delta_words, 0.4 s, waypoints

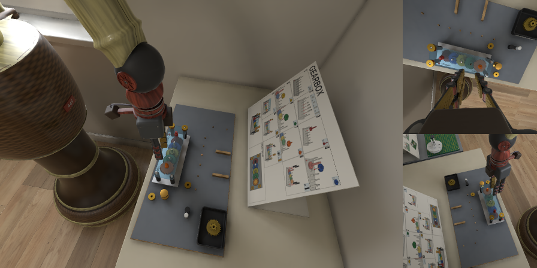R -92 482 278, 0 100 1, 11 1 -99, 28. Base. Camera 606, 5 82 57, 100 -6 0

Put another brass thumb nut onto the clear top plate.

R left 19 down 10 near 101 ccw 27 B500500500
